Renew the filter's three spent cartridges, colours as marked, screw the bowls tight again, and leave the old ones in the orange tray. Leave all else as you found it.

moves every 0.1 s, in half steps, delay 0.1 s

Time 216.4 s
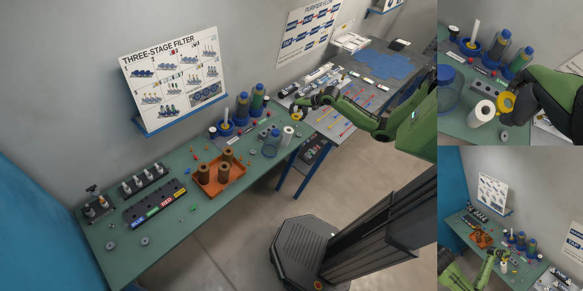C550 R617698472499600500441500581044t515517624i524577625m506577625r490542556e696671422

hold
R492518497500496500500 B500500500
R487538491500490498500
R483558487500486498500
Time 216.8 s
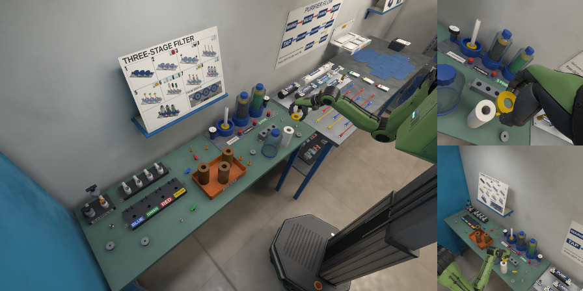C550 R616701471500600500440500580044t515517624i524577625m506577625r490542556e696671420

R481570485500486500500
R485568489500488500500
R492556495
R498538498500496502500
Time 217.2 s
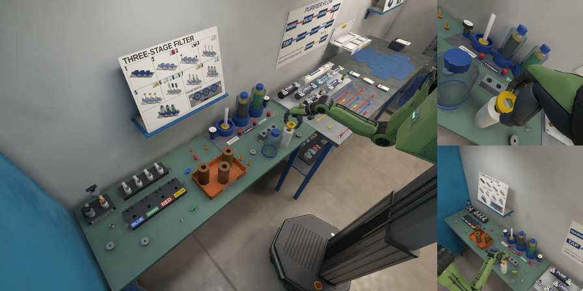C550 R613714469501600500433501574044t515517624i524577625m506577625r490542556e694672416

R500524498
hold
R500502500
hold
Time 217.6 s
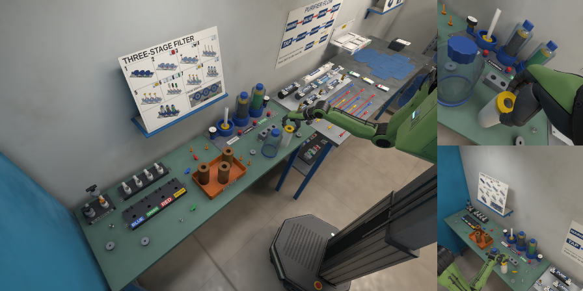C550 R613718469500600500432500573044t515517624i524577625m506577625r490542556e694672415

hold
Rt501509499i499496499m500496499
R500498500t501500500i500499500m500499500
R500496500t500498500i500502500m500501500
R500500500t500498500i500503500m500503500
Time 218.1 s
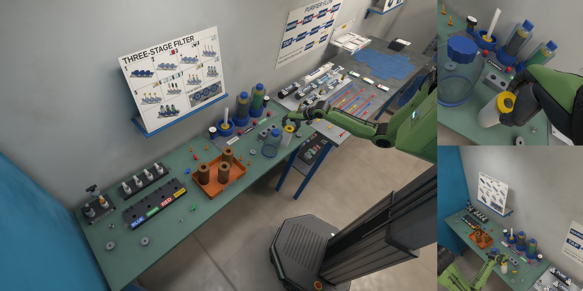C550 R613718469500600500432500573047t516516624i524577625m506577625r490542556e694672415

R500514500t500497500i500504500m500504500
R500526500500498500500t500493500i500507500m500508500r500499503
R500532498t500491500i500508500m500508500r500499505
R500530498500498500500t500493500m500506500r500498506
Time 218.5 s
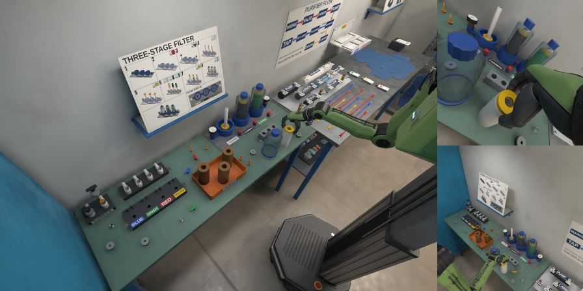C550 R613722469500600500431500573059t515510624i524584625m506584625r490542557e694672415

R498518498500498500500t500497500r500499506
Rr500499505
hold
Rt500505500i500495500m500496500r500500502
